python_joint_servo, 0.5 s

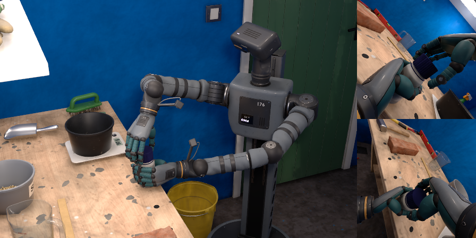R joints 114 51 -92 83 82 -78 34, 549 -259 997, 0 0 -100, 100 -4 0, 71, tips 15 4 124, 21 90 125, 4 90 126, -13 90 122, -28 91 108. L joints 75 -10 -91 52 118 17 45, 551 -293 952, 1 -100 2, -100 -1 -10, 20, tips 13 -26 122, 20 -68 123, 6 -54 124, -13 -59 121, -29 -68 108. Torso joints 595. Camera 1789 398 1868, -81 -35 -47, -39 92 0
right.servo_j([1.989, 0.898, -1.603, 1.450, 1.429, -1.356, 0.601])
right.gripper.move(0.071)
right.move_thumb(0.015, 0.004, 0.124)
right.move_index(0.021, 0.090, 0.125)
right.move_middle(0.004, 0.090, 0.126)
right.move_ring(-0.013, 0.090, 0.122)
right.move_little(-0.028, 0.091, 0.108)
left.servo_j([1.301, -0.174, -1.594, 0.914, 2.063, 0.294, 0.791])
left.gripper.move(0.020)
left.move_thumb(0.013, -0.026, 0.122)
left.move_index(0.020, -0.068, 0.123)
left.move_middle(0.006, -0.054, 0.124)
left.move_ring(-0.013, -0.059, 0.121)
left.move_little(-0.029, -0.068, 0.108)
torso.move(0.595)

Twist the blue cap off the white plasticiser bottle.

right.servo_j([2.028, 0.591, -1.732, 1.266, 1.239, -1.786, 1.527])
right.gripper.move(0.061)
right.move_thumb(0.015, 0.009, 0.124)
right.move_index(0.021, 0.084, 0.125)
right.move_middle(0.004, 0.085, 0.126)
right.move_ring(-0.013, 0.085, 0.122)
right.move_little(-0.028, 0.087, 0.109)
left.servo_j([1.302, -0.209, -1.635, 0.992, 2.508, 0.548, 0.363])
left.gripper.move(0.005)
left.move_thumb(0.015, -0.067, 0.105)
left.move_index(0.020, -0.053, 0.120)
left.move_middle(0.004, -0.044, 0.120)
left.move_ring(-0.012, -0.057, 0.120)
left.move_little(-0.027, -0.064, 0.108)
